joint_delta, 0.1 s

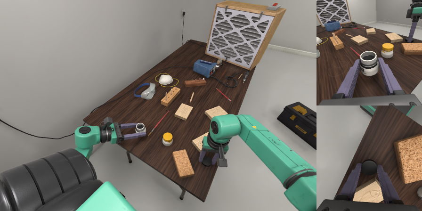R joints 71 -4 -90 44 -104 77 -159, 463 79 15, 0 0 -100, -48 88 0, 40. L joints -28 15 41 86 -73 67 -99, 381 374 59, 84 -44 -31, -46 -89 0, 45. Torso joints 634. Camera 116 54 606, 55 46 -70, 64 -77 0

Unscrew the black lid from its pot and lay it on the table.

R500502500503500500501460 L531517502428507491471490
